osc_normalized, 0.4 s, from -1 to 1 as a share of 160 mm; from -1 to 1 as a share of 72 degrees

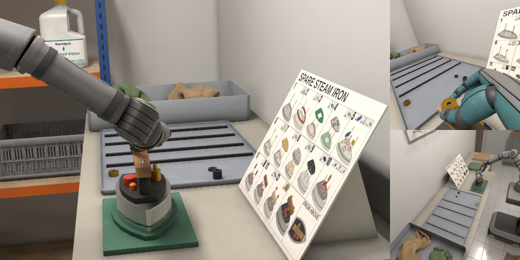R 510 42 147, -40 73 -56, 88 48 0, 9, tips 13 23 105, 13 54 105, 5 36 60. Base. Camera 453 -1154 467, 14 96 -24, 99 -15 -4

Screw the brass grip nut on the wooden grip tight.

[-0.004, -0.002, 0.004, 0.000, 0.000, -0.119, 1.00, 0.009, 0.034, -0.020, 0.012, -0.029, -0.021, 0.001, 0.001, -0.020, 0.000, 0.000, 0.000]
